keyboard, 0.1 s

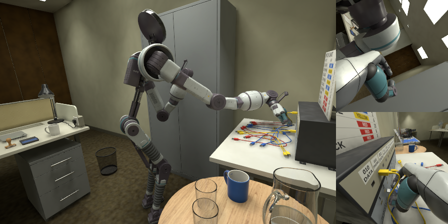R 789 404 1048, 45 78 -44, -68 -3 -74, 0, tips 23 45 134, 27 73 137, 9 56 78. L -4 -25 1620, -23 -18 96, 97 -1 24, 7, tips 24 -39 133, 26 -78 136, 9 -54 93. Base. Camera 1251, -2 24 97, 100 7 0

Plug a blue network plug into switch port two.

L> x1
